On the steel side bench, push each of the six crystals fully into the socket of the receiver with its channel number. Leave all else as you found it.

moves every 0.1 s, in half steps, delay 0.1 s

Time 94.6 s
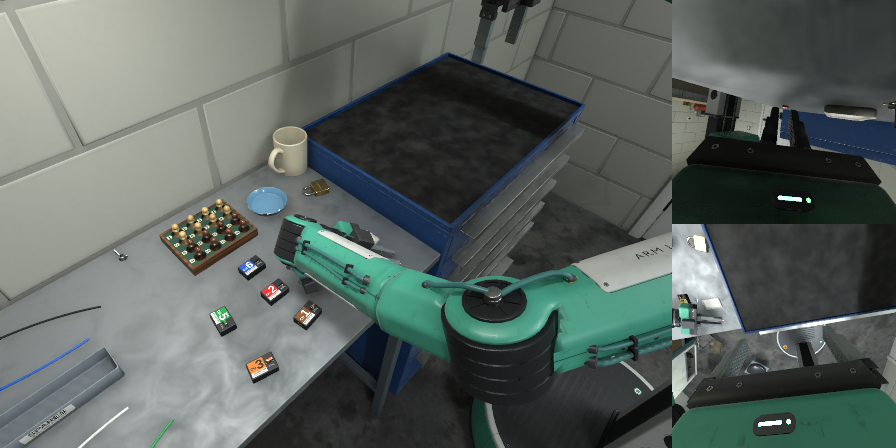C546 R576575437500600500570500571110e655546481 L536656379583550524472500596015e545588301

L504506501500498500500
hold
hold
hold
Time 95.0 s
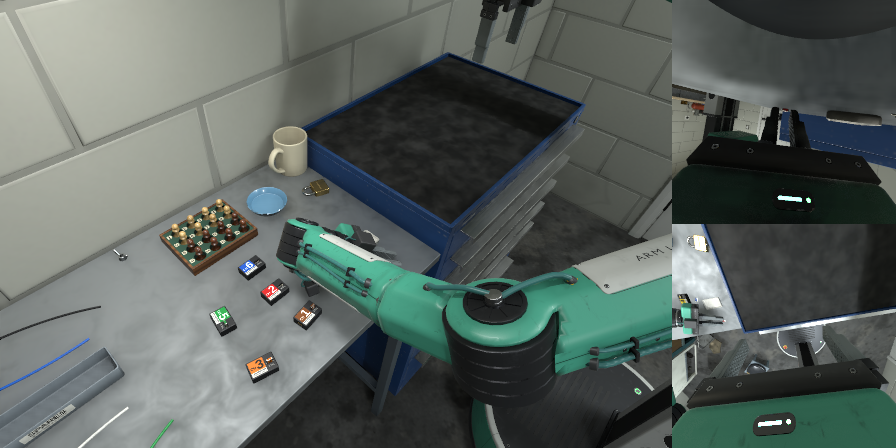C546 R576575437500600500570500571110e654546481 L536656380583549525471500596016e546589301

L502502499499500502497
L504500499
L502500499501500502496
hold
L502500501500500500497
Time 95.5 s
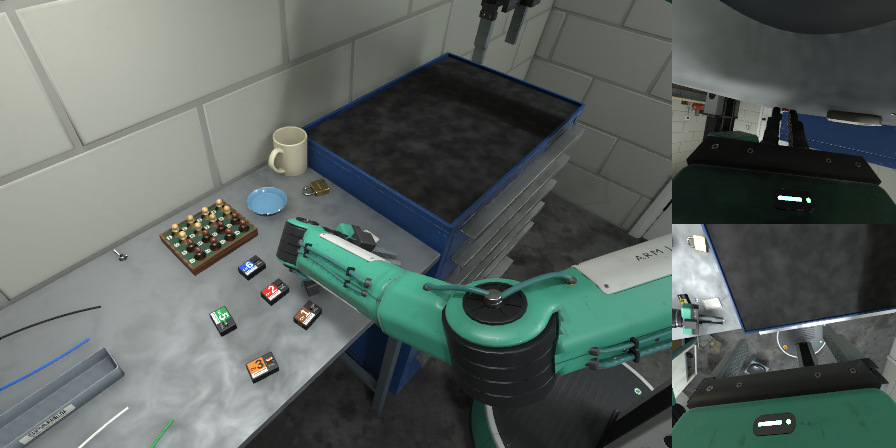C546 R576575437500600500570500571110e654546481 L536656379583550525472500596012e546589301

hold
hold
hold
L491488496497506511500
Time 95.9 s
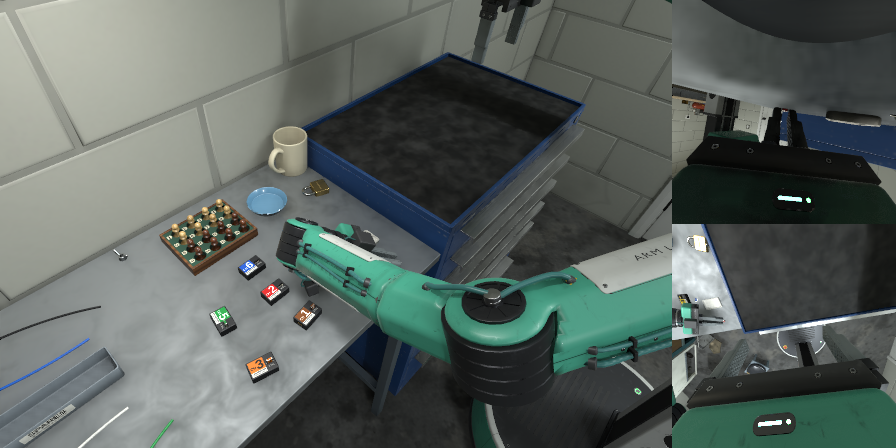C546 R576575437500600500570500571110e654546481 L536656379583549525472500596010e546589302

L477478491494516524500
L459470486494530539500
L446472481495540551500
L439476479496544557500
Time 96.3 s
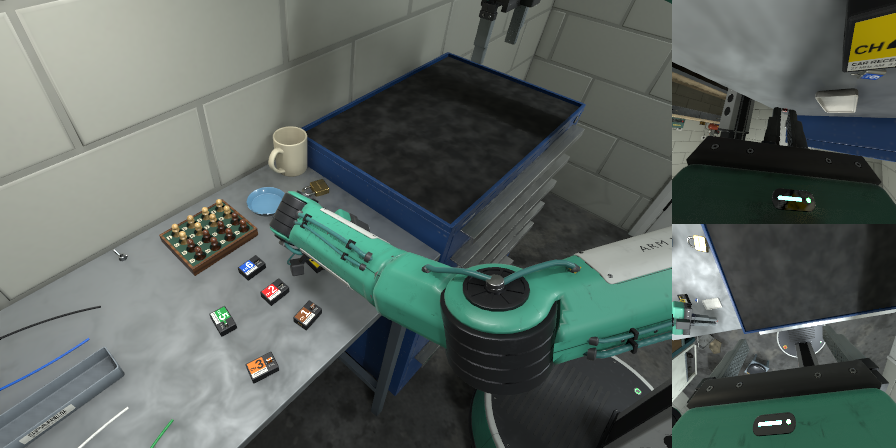C546 R575575437500600500570500571110e655546481 L527652377570571506492499600010e544582303

L436480475500546558500e494456502
L434482476505546559500
L434484476509546560500
L434486476515544556500
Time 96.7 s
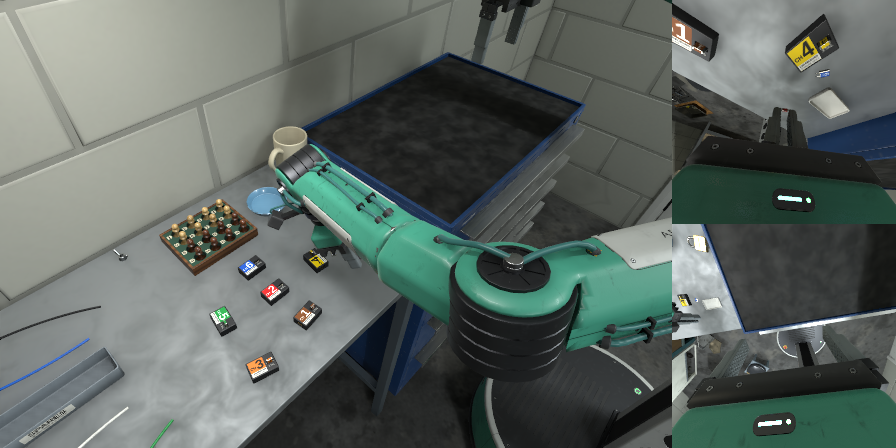C546 R575575437500600500570500571110e654546481 L515649372538592492522500598010e543575301

L434488476520544553500
L432490476526546551500
L430492477529546550500
L430492477533544547500
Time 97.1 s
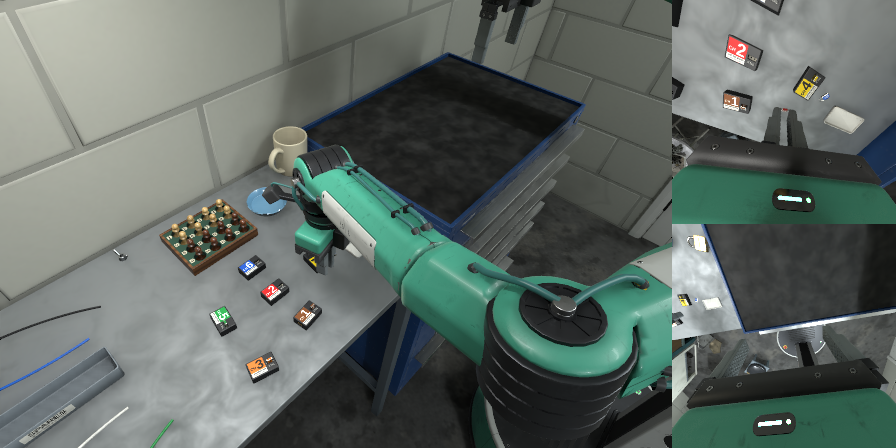C546 R576575437500600500570500571110e654546481 L497647366493600505557500582010e549572285

L432494478536544544500
L442498482534538537500
L453500485530530527500
L469504492521520517500
